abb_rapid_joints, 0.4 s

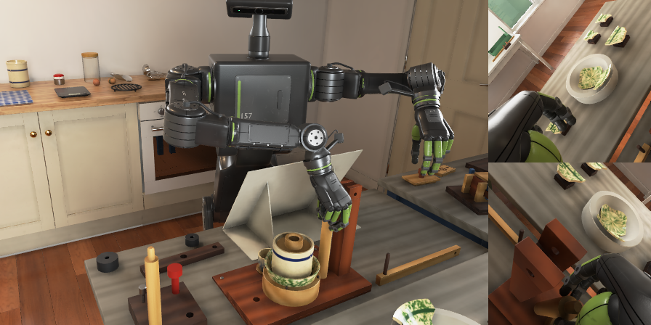R joints 86 7 -96 97 -112 68 -117, 405 111 957, -26 -6 -96, 80 54 -25, 25, tips 15 27 124, 24 66 125, 6 67 125, -10 40 66, -22 39 59. L joints 92 87 -77 127 79 -71 34, 410 336 1098, 0 0 -100, -99 14 0, 54, tips 15 -12 124, 24 -81 126, 6 -82 125, -10 -40 66, -22 -39 60. Torso joints 467. Base. Camera 1284 -286 1483, -91 18 -37, 19 98 3
T_ROB_R: MoveAbsJ [86.2,7.3,-95.9,96.6,-111.7,67.9,-117.4], vmax, fine, tool0;
T_ROB_R: g_MoveTo 24.8;
T_ROB_R: Set_thumb [14.6,26.7,124.4];
T_ROB_R: Set_index [24.0,66.5,125.5];
T_ROB_R: Set_middle [6.0,66.6,125.3];
T_ROB_R: Set_ring [-9.9,40.1,65.6];
T_ROB_R: Set_little [-21.6,38.9,59.5];
T_ROB_L: MoveAbsJ [92.1,86.9,-77.0,126.7,78.9,-70.7,34.1], vmax, fine, tool0;
T_ROB_L: g_MoveTo 54.5;
T_ROB_L: Set_thumb [14.7,-12.1,124.3];
T_ROB_L: Set_index [23.6,-81.5,125.6];
T_ROB_L: Set_middle [5.9,-81.7,125.3];
T_ROB_L: Set_ring [-9.8,-39.9,65.8];
T_ROB_L: Set_little [-21.5,-38.7,60.0];
Set_torso [466.9];
Set_base [0.0,0.0,0.0];

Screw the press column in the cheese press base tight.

T_ROB_R: g_MoveTo 7.8;
T_ROB_R: Set_thumb [16.1,43.5,119.4];
T_ROB_R: Set_index [23.1,59.0,123.6];
T_ROB_R: Set_middle [6.0,59.0,122.7];
T_ROB_R: Set_ring [-9.9,40.1,63.1];
T_ROB_R: Set_little [-20.6,39.9,57.5];
T_ROB_L: g_MoveTo 54.4;
T_ROB_L: Set_thumb [15.1,-11.9,124.3];
T_ROB_L: Set_index [23.4,-81.7,125.6];
T_ROB_L: Set_little [-21.3,-38.6,60.0];
